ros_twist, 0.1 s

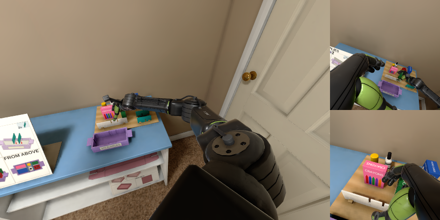R 664 -307 867, 33 39 -86, 81 -58 5, 64, tips 15 7 124, 23 86 125, 6 87 125, -10 40 66, -21 39 59. L 440 82 1376, -12 -77 -62, -99 7 11, 96, tips 15 12 123, 21 -106 124, 4 -106 125, -13 -107 122, -28 -104 102. Base. Head -50 43. Camera 77 -65 1417, 47 -57 -68, -77 -64 0

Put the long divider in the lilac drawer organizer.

right_twist: {linear: {x: 0.023, y: 0.017, z: -0.061}, angular: {x: -0.11, y: 0.02, z: 0.00}}
right_gripper: {position: 0.040}
right_thumb: {thumb_x: 0.000, thumb_y: 0.000, thumb_z: 0.000}
right_index: {index_x: 0.000, index_y: 0.000, index_z: 0.000}
right_middle: {middle_x: 0.000, middle_y: 0.000, middle_z: 0.000}
right_ring: {ring_x: 0.000, ring_y: 0.000, ring_z: 0.000}
right_little: {little_x: 0.000, little_y: 0.000, little_z: 0.000}
left_twist: {linear: {x: 0.000, y: 0.000, z: 0.000}, angular: {x: 0.00, y: 0.00, z: 0.00}}
left_gripper: {position: 0.096}
left_thumb: {thumb_x: 0.000, thumb_y: 0.000, thumb_z: 0.000}
left_index: {index_x: 0.000, index_y: 0.000, index_z: 0.000}
left_middle: {middle_x: 0.000, middle_y: 0.000, middle_z: 0.000}
left_ring: {ring_x: 0.000, ring_y: 0.000, ring_z: 0.000}
left_little: {little_x: 0.000, little_y: 0.000, little_z: 0.000}
cmd_vel: {linear: {x: 0.000, y: 0.000}, angular: {z: 0.00}}
head: {pan: 0.00, tilt: 0.00}
